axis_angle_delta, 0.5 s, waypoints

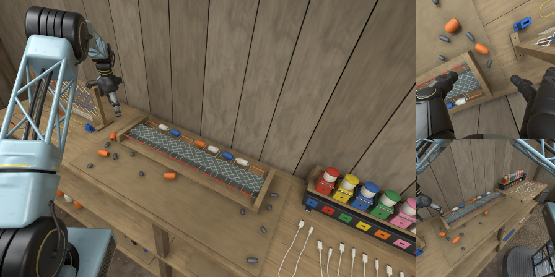R 895 131 206, -1 0 -100, 84 54 -1, 117, tips 0 -73 176, 30 124 158, 0 67 178, -30 124 157. Base. Camera -111 -324 878, 76 -4 -65, 1 -100 7

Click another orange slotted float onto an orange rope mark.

position: -1.8 1.4 0.1; rotation: -0.02 0.00 1.00 44.1; gripper: 8.9; thumb: 0.0 1.4 0.0; index: 0.0 0.1 -0.1; middle: 0.0 -1.6 0.0; ring: 0.0 0.0 0.0
base: 0.0 0.0 0.0
